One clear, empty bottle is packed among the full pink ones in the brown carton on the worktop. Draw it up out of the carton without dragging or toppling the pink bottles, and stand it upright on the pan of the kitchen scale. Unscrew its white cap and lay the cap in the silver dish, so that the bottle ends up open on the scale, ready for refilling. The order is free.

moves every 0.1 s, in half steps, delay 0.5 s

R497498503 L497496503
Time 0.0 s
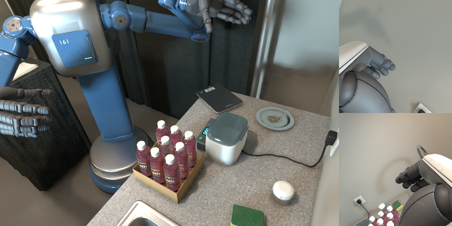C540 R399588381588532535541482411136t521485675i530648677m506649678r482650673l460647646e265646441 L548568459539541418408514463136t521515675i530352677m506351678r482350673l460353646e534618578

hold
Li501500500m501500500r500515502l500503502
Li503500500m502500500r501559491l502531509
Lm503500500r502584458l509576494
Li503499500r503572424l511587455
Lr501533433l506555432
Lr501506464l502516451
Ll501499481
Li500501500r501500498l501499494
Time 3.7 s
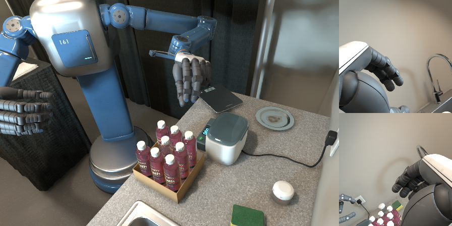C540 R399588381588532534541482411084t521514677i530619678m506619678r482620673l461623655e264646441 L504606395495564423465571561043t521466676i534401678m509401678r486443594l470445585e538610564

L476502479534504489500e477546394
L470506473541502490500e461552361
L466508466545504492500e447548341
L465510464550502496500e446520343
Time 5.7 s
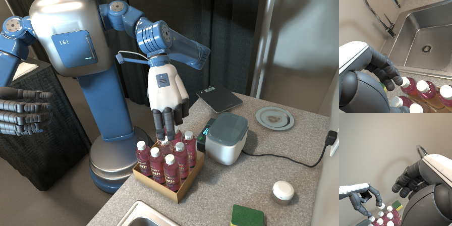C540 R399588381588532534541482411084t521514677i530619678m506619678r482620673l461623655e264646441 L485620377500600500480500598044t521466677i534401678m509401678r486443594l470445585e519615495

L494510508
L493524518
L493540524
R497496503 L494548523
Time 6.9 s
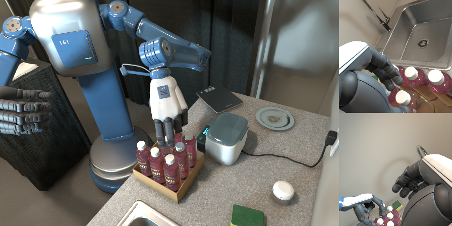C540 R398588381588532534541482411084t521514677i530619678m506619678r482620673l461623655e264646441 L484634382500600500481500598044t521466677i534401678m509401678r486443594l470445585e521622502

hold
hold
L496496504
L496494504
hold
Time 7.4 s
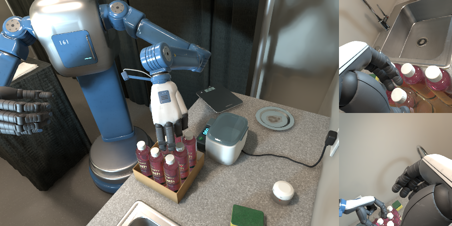C540 R398588381588532534541482411084t521514677i530619678m506619678r482620673l461623655e264646441 L484637382500600500480500598044t521466677i534401678m509401678r486443594l470445585e521623504

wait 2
Lt500495500i500503500m500503500
Lt500492500i500506500m500506500
Lt500489500i500509500m500509500
Lt500489500i500511500m500510500
Lt500495500i500510500m500510500
Lt500495500i500505500m500505500
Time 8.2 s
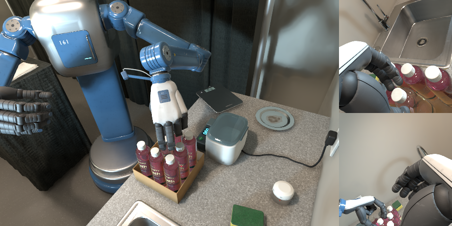C540 R398588381588532534541482411084t521514677i530619678m506619678r482620673l461623655e264646441 L484637382500600500480500598044t521466677i534401678m509401678r486443594l470445585e521623504

Lt500494498i500502499m500501499
Lt502482494i499505497m500504497r500499497l501499497
L497490503t502474491i498511496m500509495r500500496l501499496
L497470503t503475491i498513496m500511495r500500496
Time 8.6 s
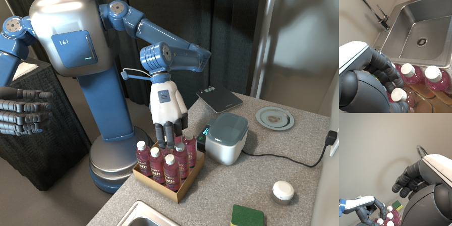C540 R398588381588532534541482411084t521514677i530619678m506619678r482620673l461623655e264646441 L484637382500600500480500598024t522455677i534410678m509409678r486443594l470445585e521623504

L496446501t503474490i497515495m499514494r500500496l501499496
L496426501t503473490i497515495r500500496
L497408503500506500500r500499496l501499497
L499390501500514500500r500499496l500499497e497448463
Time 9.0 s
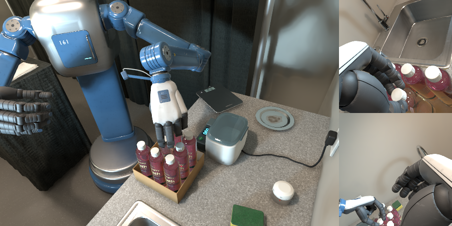C540 R398588381588532534541482411084t521514677i530619678m506619678r482620673l461623655e264646441 L484637382500600500480500598020t521453677i534412678m509412678r486443593l470444584e521623504

L499386501500528500500
L497400503500546500500r500499496l500499497
L497420503500558500500
L499434501500562500500r499499497l500499497
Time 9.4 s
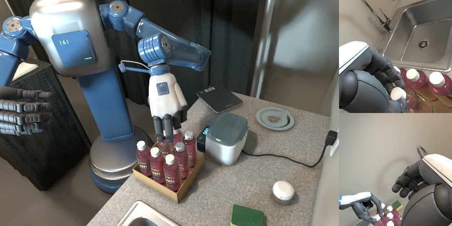C540 R398588381588532535541482411084t521514677i530619678m506619678r482620673l461623655e264646441 L484628382500600500480500598017t522451676i534412678m508412677r486443588l470443579e521620500

L499438501501562501500
L499440501500562503500r499498498l500499498
L494440503500562503500
L493440504499560501500
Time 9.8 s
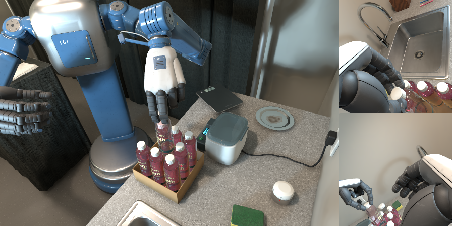C540 R398588381588532534541482411084t521514677i530619678m506619678r482620673l461623655e264646441 L484606382500600500501500600017t522451676i534413678m508412677r486442583l470442576e521609495

L486444506497560503500
L476452510493558510500
R501490504499500501500 L466466511490556518500e483480477
R510474507496502504500 L463482514484552527500e492502491
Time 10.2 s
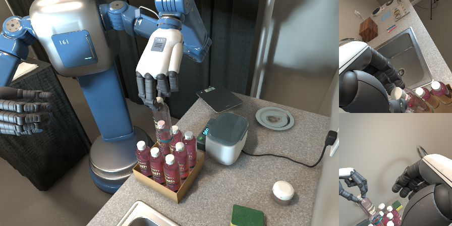C540 R398588381588532534541482411084t521514677i530619678m506619678r482620673l461623655e264646441 L484593382500600500545500589017t522451676i534413678m508412677r486441580l469441573e519602489

R520458514493504513500 L466496517480548531500e489526491
R527448519489506523500 L466510517476544532500
R530442519481510532500 L466516517474544531500
R530438519476512541500 L465518515473542530500
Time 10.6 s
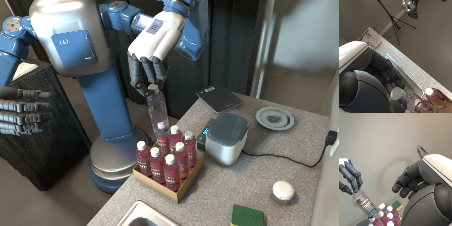C540 R398588381588532534541482411084t521514677i530619678m506619678r482620673l461623655e264646441 L481582383497600497579504561017t522451676i534413678m508412677r485440580l469440572e513595480

R531438520473514544500e547388437 L463518514472540528500
R532438521473514547500e565388441 L463518514469538525500
R535446521471514548500e571378447 L465518515466538525500
R537464520470512549500e565378458 L465520515462538524500t502474491r500499499e466548486
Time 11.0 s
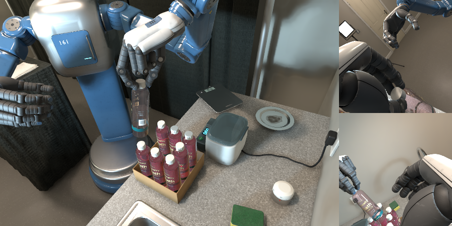C540 R402581382586541531541482410084t521514677i530619678m506619678r482620673l461623655e266638435 L473580385475596487592528527017t522451676i534413678m508412677r485440580l469440572e512599480

R532492516471512551500e560390469 L463522514459536524500e479536496
R517522509473514552500e548412480 L460522514457534522500e479534496
R501546504471514551500e537436489 L459522515455530522500
R494558500474512548500 L455524514455526522500
